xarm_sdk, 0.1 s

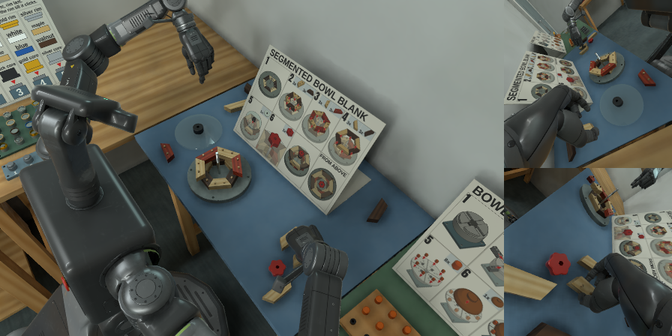R 410 -261 20, 24 -5 -97, 17 99 0, 12, tips 15 27 124, 15 64 125, 6 43 74, -10 41 65, -21 39 59. L 486 343 164, 0 1 -100, 1 100 1, 22, tips 15 -21 124, 15 -72 125, 6 -44 74, -10 -40 66, -21 -39 60. Base. Camera 59 -531 931, 36 50 -79, 80 -59 -1
right.set_servo_cartesian([410.0, -261.4, 19.7, -179.8, 14.2, 170.2])
right.set_gripper_position(105)
right.move_thumb(15.0, 26.7, 124.4)
right.move_index(15.4, 63.6, 125.4)
right.move_middle(6.1, 43.4, 73.8)
right.move_ring(-9.8, 40.6, 65.1)
right.move_little(-21.3, 39.5, 58.7)
left.set_servo_cartesian([486.2, 342.9, 164.1, 179.7, -0.2, 179.6])
left.set_gripper_position(193)
left.move_thumb(15.3, -21.2, 124.0)
left.move_index(15.4, -72.3, 125.3)
left.move_middle(6.5, -43.6, 74.2)
left.move_ring(-10.0, -40.3, 66.0)
left.move_little(-21.4, -38.9, 59.6)
base.move(0.0, 0.0, 0.0)

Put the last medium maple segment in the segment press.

right.set_servo_cartesian([410.0, -261.4, 19.5, -179.8, 14.2, 170.2])
right.set_gripper_position(0)
right.move_thumb(16.0, 42.6, 119.4)
right.move_index(17.1, 49.4, 121.1)
right.move_middle(6.1, 43.3, 71.1)
right.move_ring(-9.8, 40.6, 62.5)
right.move_little(-20.3, 39.5, 55.7)
left.set_servo_cartesian([486.0, 342.9, 164.3, 179.7, -0.2, 179.6])
left.set_gripper_position(190)
left.move_thumb(15.4, -20.8, 124.0)
left.move_index(15.8, -72.1, 125.3)
left.move_middle(6.5, -43.9, 73.8)
left.move_ring(-10.2, -40.2, 65.1)
left.move_little(-21.0, -39.3, 59.2)
